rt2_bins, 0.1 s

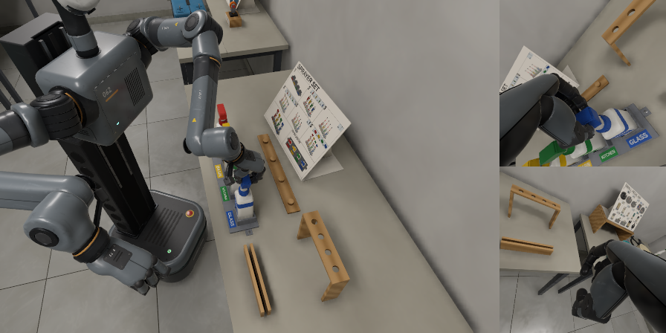R 471 -469 1084, -1 0 -100, 100 -1 -1, 11, tips 17 27 107, 26 65 109, 6 44 74, -13 40 67. L 561 -89 988, -26 7 -96, -78 -60 17, 20, tips 17 -27 123, 25 -62 125, 6 -63 124, -14 -43 56. Base. Camera 754 -622 1720, -21 61 -76, 95 32 0

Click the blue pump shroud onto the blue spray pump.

0 128 128 128 128 128 128 225 128 128 128 128 128 128 128 128 128 128 128 128 127 128 127 128 128 128 242 128 128 128 128 128 128 128 128 128 128 128 128 128 128 128
